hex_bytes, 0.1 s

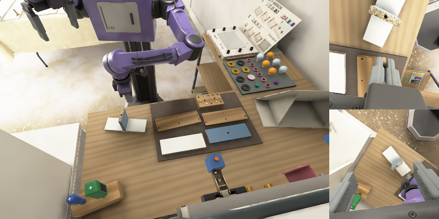R -332 258 483, -18 98 3, 57 8 82, 94. L -172 570 449, 1 100 1, -17 0 99, 6. Base. Camera 799, -1 83 56, 100 2 0

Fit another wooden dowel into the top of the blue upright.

8008008008008008000008A37E789C800800800FFF800800800
